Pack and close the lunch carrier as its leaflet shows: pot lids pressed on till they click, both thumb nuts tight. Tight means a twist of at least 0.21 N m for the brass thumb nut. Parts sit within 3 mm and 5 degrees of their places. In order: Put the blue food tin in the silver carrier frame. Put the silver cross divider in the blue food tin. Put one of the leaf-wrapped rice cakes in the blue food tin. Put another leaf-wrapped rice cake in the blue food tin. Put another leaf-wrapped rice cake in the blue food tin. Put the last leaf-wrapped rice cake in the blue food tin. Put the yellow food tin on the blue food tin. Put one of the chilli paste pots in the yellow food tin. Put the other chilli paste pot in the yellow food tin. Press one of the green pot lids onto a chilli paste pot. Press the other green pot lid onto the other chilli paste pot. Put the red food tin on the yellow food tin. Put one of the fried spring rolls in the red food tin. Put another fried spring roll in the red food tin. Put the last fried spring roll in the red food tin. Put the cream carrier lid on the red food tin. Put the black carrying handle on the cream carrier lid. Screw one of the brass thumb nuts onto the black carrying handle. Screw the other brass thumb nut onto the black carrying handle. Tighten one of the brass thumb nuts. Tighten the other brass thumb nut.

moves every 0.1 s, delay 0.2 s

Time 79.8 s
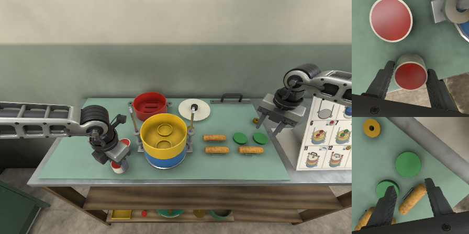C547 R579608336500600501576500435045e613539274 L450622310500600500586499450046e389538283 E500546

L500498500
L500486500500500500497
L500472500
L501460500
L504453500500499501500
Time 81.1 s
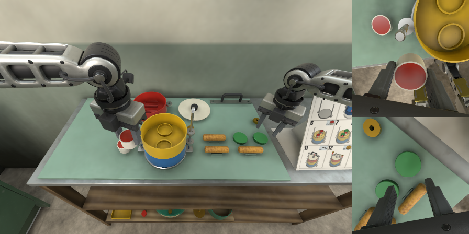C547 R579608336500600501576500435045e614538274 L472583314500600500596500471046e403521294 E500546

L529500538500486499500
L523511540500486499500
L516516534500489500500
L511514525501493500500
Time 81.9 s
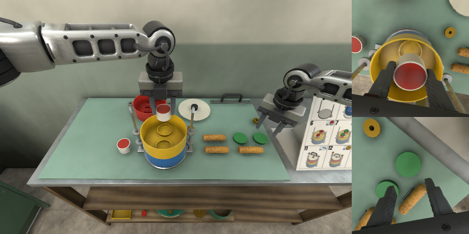C547 R579608336500600501576500435045e613538274 L488585336500600499600500500046e424524303 E500546

L500512500501500500500
L500525501
L500533500
L500534500
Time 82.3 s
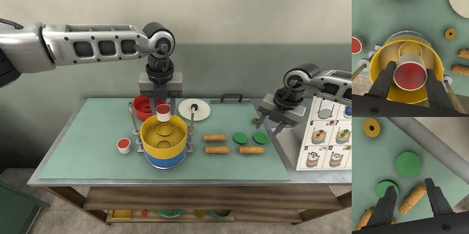C547 R579608336500600501576500435045e613538274 L488589336500600500600500500046e424526304 E500546

L500526500
L500516500
L500510500
L500508500
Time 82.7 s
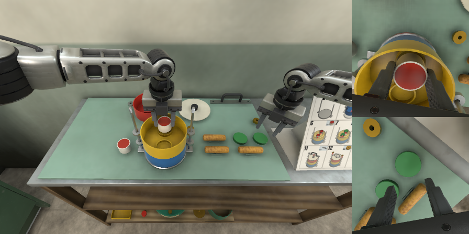C547 R579608336500600501576500435045e613538274 L488601336500600500600500500046e425532304 E500546

L500505500
hold
hold
L500501500500500500518
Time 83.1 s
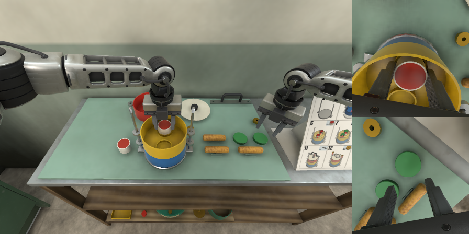C547 R579608336500600501576500435045e613538274 L488604336500600500600500500046e426533304 E500546

hold
hold
hold
L500492500
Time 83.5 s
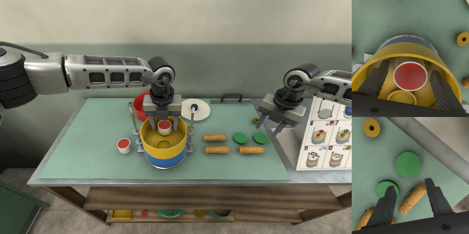C547 R579608336500600501576500435045e613538274 L488604336500600500600500500064e426533304 E500546

L500480500
L500466501
L498456501500499500500
L491459505500496500500e492477497
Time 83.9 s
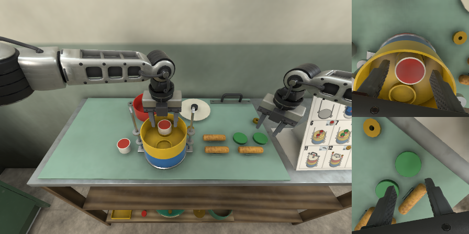C547 R579608336500600501576500435045e613538274 L488596336500600500600500500064e425529304 E500546

L479474511500491500500e488484496
L470491516499486500500
L464504516499483500500
L462511512500482500500
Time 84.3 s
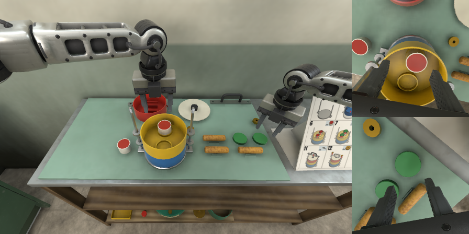C547 R579608336500600501576500435045e613538274 L480584341500600500599500512064e419523302 E500546

L462513505500482500500
L462513497500482500500
L463514490500482500500
L465519484500483500500
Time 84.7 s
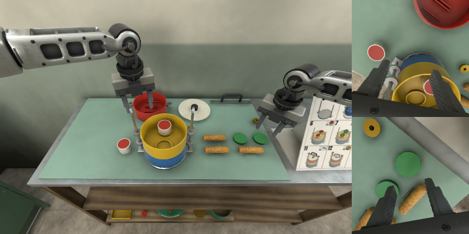C547 R579608336500600501576500435045e613538274 L462590343500600500591500542064e408525298 E500546

L467527479500484500500
L473530480500486501500
L481526484500490500500
L489518490500495500500
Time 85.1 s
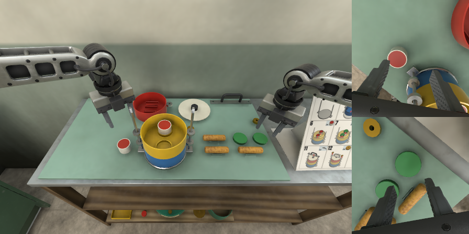C547 R579608336500600501576500435045e614538274 L449601335500600500579500561064e396529290 E500546

hold
hold
L500500500
L500500500
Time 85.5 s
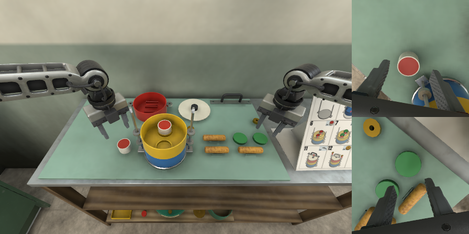C547 R579608336500600501576500435045e613538274 L447604333500600500577500563064e393531288 E500546

L502494498500499500504
L505483494
L507482492499500500500
L507493492e502494501
L506512494e503501503
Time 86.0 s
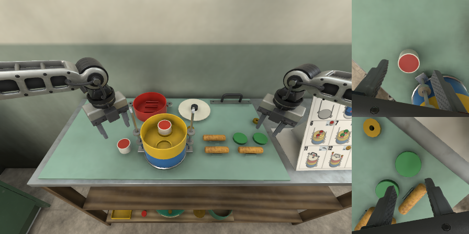C547 R579608336500600501576500435045e613538274 L448600331500600501577500564068e393529287 E500546

L503531497
L500542499
L500542500
L500535500
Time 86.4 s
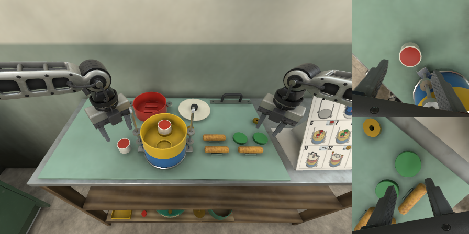C547 R579608336500600501576500435045e613538274 L450608329500600499577501564068e395533289 E500546

L500525500
L500514500
L500506500
hold
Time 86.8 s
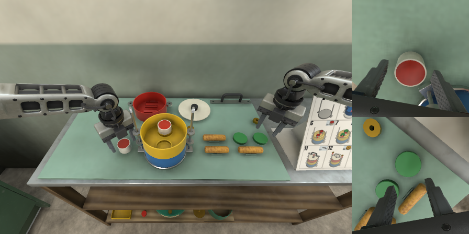C547 R579608336500600501576500435045e613538274 L450621329500600499577501564068e397539290 E500546

hold
hold
L500500500500500500476
hold
hold
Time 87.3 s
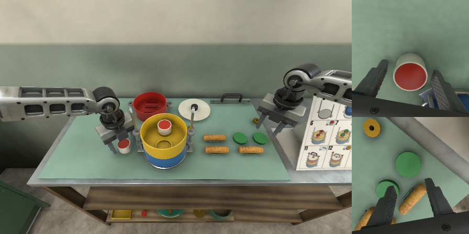C547 R579608336500600501576500435045e613538274 L450622329500600499577500564059e397539290 E500546

hold
L500492500
L500479500500500500497
L500464500
